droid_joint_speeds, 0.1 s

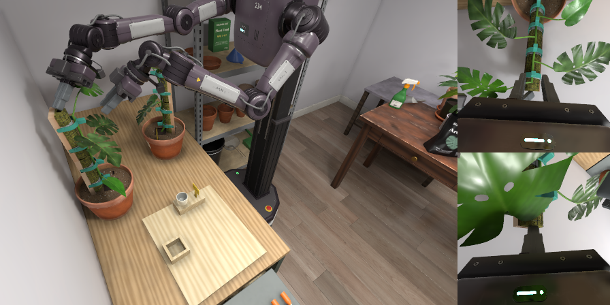R joints 75 -14 0 19 -24 -43 -2, 821 61 1264, 61 49 -62, -63 78 0, 0. L joints 39 4 -16 87 -29 -72 39, 709 85 1242, 74 -13 -66, 17 99 -1, 29. Torso joints 938. Base. Camera 780 789 1665, -45 -58 -68, -83 55 8

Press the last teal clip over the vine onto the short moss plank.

[0.00, 0.00, 0.00, 0.00, 0.00, 0.00, 0.00, 1.00, 0.00, 0.00, 0.00, 0.00, 0.00, 0.00, 0.00, 0.74, 0.000, 0.000, 0.000, 0.00]
